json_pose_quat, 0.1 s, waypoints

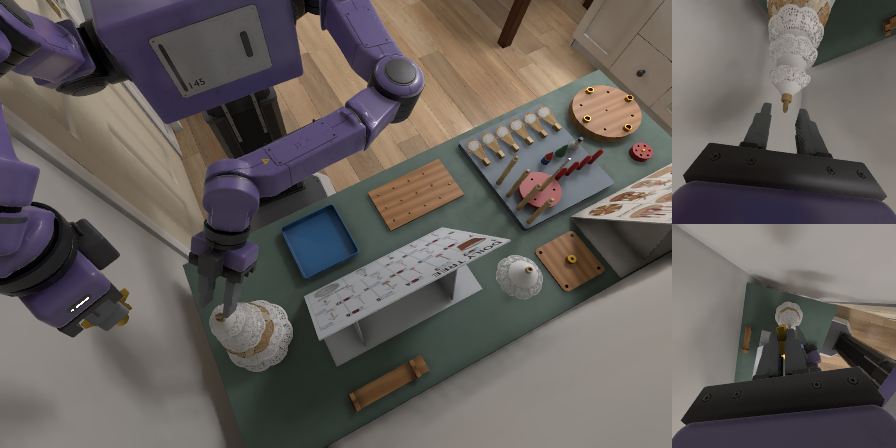R 601 -204 588, 9 -17 -98, -88 -47 0, 10. L 563 -156 347, 50 -50 -71, 71 70 0, 36. Camera 768 14 973, -38 10 -92, 39 92 -6
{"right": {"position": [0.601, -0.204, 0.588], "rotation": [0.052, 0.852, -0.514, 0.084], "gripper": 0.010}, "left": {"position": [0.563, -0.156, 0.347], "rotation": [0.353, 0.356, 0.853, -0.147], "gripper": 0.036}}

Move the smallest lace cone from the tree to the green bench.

{"right": {"position": [0.601, -0.205, 0.588], "rotation": [0.049, 0.850, -0.518, 0.082], "gripper": 0.000}, "left": {"position": [0.578, -0.169, 0.327], "rotation": [0.347, 0.359, 0.854, -0.148]}}
